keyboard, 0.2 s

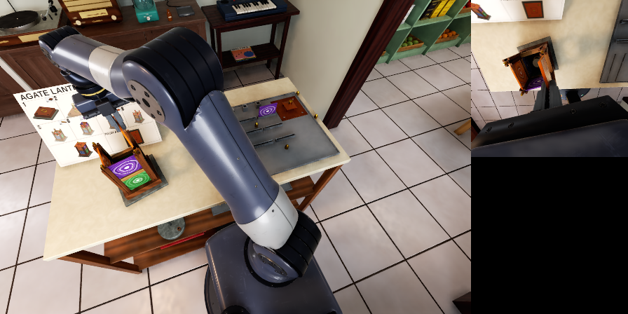R -337 460 408, 2 100 -4, 83 0 56, 4. Base. Camera 757, 0 84 55, 100 0 0

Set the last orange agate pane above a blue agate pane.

> f11 x4
